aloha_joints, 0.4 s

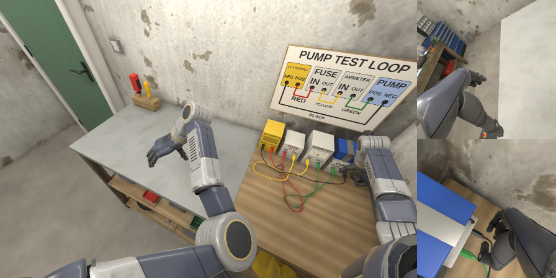R joints 66 58 -57 48 26 -82 98, 461 -633 54, 29 19 -94, -47 -83 -31, 11, tips 17 29 107, 17 66 108, 7 44 68, -10 42 59, -22 41 53. L joints -62 68 68 76 81 97 -104, 499 113 196, 0 -1 -100, -3 -100 1, 96, tips 15 12 123, 21 -106 124, 4 -106 125, -13 -107 122, -28 -104 102. Torso joints 674. Base. Camera 115 -9 686, 70 -4 -72, -6 -100 0
[-1.090, 1.181, 1.187, 1.326, 1.420, 1.688, -1.814, 1.00, 0.015, 0.012, 0.123, 0.021, -0.106, 0.124, 0.004, -0.106, 0.125, -0.013, -0.107, 0.122, -0.028, -0.104, 0.102, 1.154, 1.006, -0.997, 0.842, 0.447, -1.439, 1.710, 0.12, 0.017, 0.029, 0.107, 0.017, 0.066, 0.108, 0.007, 0.044, 0.068, -0.010, 0.042, 0.059, -0.022, 0.041, 0.053, 0.674, 0.000, 0.000, 0.000]

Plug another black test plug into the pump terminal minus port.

[-1.089, 1.180, 1.187, 1.324, 1.421, 1.687, -1.813, 1.00, 0.015, 0.012, 0.123, 0.021, -0.106, 0.124, 0.004, -0.106, 0.125, -0.013, -0.107, 0.122, -0.028, -0.104, 0.102, 1.535, 0.768, -1.157, 1.471, 0.221, -1.454, 1.692, 0.10, 0.017, 0.030, 0.106, 0.017, 0.066, 0.108, 0.007, 0.044, 0.073, -0.010, 0.041, 0.063, -0.022, 0.040, 0.058, 0.674, 0.000, 0.000, -0.001]
